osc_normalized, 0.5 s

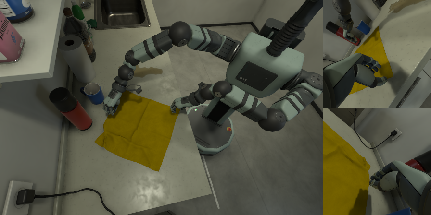R 632 -486 66, 31 1 -95, 95 3 31, 0, tips 13 31 104, 17 44 106, 3 43 105, -10 44 102. L 409 -242 35, 2 -2 -100, -56 83 -3, 28, tips 13 -19 105, 18 -59 105, 3 -60 105, -10 -60 102. Camera 822 -136 755, -44 -22 -87, -55 83 7

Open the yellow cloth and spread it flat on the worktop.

[0.562, 0.070, -0.120, -0.051, -0.252, -0.474, 1.00, 0.000, 0.042, -0.010, 0.001, -0.027, -0.011, 0.000, -0.009, -0.006, 0.000, 0.000, 0.000, -0.003, 0.006, -0.040, 0.000, 0.000, 0.000, 0.31, 0.000, 0.000, 0.000, 0.000, 0.000, 0.000, 0.000, 0.000, 0.000, 0.000, 0.000, 0.000]
